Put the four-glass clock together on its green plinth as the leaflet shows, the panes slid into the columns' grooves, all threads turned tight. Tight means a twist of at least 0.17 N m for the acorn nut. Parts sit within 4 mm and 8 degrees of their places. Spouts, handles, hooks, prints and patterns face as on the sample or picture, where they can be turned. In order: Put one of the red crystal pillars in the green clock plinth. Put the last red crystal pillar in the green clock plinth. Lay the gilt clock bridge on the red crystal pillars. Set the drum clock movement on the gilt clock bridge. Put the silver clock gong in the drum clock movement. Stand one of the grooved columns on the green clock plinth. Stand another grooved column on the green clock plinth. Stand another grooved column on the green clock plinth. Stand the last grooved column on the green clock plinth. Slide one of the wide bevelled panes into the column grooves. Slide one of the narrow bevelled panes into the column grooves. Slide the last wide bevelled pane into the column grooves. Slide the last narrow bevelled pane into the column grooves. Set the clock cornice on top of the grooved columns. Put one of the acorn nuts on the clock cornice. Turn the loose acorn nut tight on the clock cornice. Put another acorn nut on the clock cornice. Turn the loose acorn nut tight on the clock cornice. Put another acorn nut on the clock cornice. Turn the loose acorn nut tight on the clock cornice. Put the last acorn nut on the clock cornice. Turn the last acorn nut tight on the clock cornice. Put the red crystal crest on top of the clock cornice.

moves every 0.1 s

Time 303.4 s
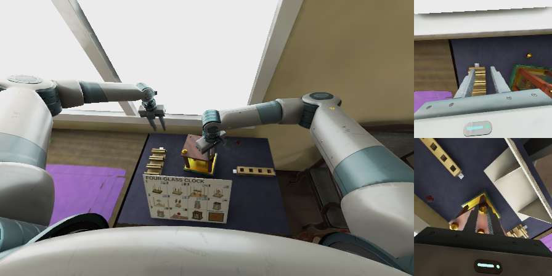C555 R503660332500600500415500447025e586578330 L425668384500600500600500505046e379561324

R502499499500566501500
R502499499500566501500e503518493
R502499499500566501500
R502499499500566501500
R502499499500566501500
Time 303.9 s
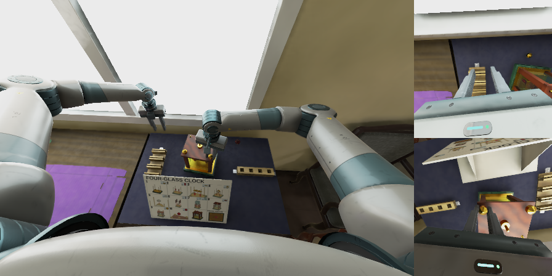C555 R503661332500600500411500545025e587586327 L425668384500600500600500505046e379561324

R501499499500566500500e501521492
R501499499500563500500
R501499499500544500500
hold
hold
